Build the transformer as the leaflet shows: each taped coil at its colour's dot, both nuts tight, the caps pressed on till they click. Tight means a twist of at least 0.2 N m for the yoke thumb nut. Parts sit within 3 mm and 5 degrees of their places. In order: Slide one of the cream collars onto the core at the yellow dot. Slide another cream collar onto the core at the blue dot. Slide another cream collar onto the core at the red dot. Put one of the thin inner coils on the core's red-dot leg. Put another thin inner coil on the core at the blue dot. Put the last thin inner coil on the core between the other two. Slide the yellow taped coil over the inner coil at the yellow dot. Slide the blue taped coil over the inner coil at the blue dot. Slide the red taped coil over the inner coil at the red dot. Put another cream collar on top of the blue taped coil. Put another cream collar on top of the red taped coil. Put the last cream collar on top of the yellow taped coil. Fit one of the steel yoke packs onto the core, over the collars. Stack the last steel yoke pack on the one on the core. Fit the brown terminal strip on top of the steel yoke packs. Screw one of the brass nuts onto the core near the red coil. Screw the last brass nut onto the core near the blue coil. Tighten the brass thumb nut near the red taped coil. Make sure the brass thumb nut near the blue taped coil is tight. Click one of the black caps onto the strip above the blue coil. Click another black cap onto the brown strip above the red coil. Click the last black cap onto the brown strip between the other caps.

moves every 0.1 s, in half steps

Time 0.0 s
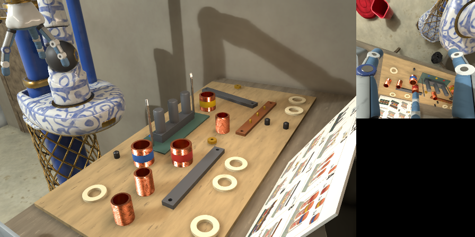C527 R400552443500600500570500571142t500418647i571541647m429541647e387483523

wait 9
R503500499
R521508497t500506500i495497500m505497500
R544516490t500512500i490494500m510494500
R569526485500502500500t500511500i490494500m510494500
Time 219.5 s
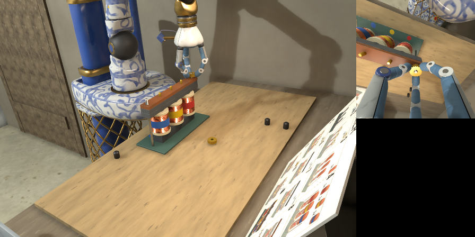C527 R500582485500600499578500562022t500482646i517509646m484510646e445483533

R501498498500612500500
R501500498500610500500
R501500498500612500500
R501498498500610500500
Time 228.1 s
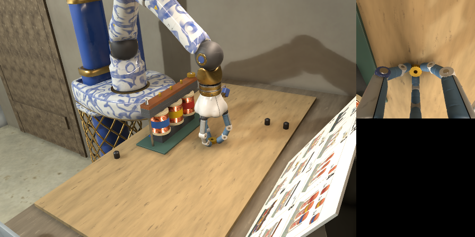C527 R512618439500600500543500410022t500481646i516510646m484509646e462508482

R500498500t500518491i477487486m523487486
R500486500m522487486
R500468500500496500500
R496446500500476500500i479487487
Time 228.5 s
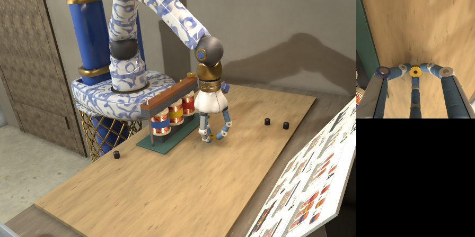C527 R512614439500600500546500411021t500482645i516510645m484509646e462507483

R488432500500452500500
R479426499500432500500
R473426497500420500500
R466428497500412500500e451478514
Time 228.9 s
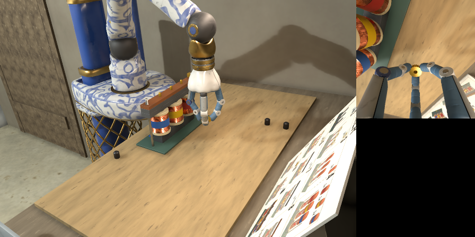C527 R507598439500600499584499446021t500482645i516509645m484509646e454501488

R461432498502412501500
R456436498502414501500
R453438499500412500500
R449442498500412500500
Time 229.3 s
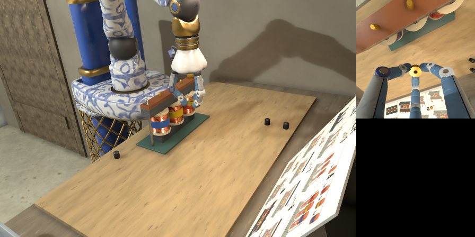C527 R497585439501600499600500507021t500482645i516509645m484509646e444496492

R444444498500412500500
R441446495501412503500
R437450498501412503500e457488522
R436456497500412500500e454490523
